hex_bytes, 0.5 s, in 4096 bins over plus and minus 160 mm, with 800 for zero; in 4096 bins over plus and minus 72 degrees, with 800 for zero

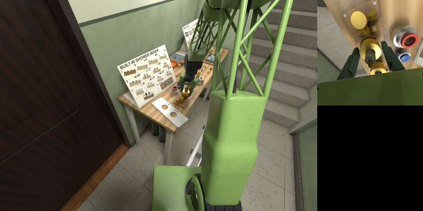R 194 587 626, 0 100 0, -79 0 61, 58. Camera 641, 0 75 66, 100 0 0

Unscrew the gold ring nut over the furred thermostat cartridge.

800800800804803CDB70B
